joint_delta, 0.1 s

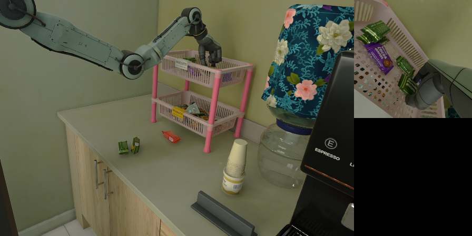R joints 20 57 72 -6 -91 -16, 804 -283 370, -5 -25 -97, 98 -19 0, 17, tips 20 30 149, 20 80 150, 8 52 87, -13 48 78. Torso joints 751. Base. Camera -292 -818 632, 77 49 -40, 56 -82 8

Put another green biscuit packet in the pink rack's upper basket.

R499473494497535504496t500503500i500497500m500500500r500500500 B500500500
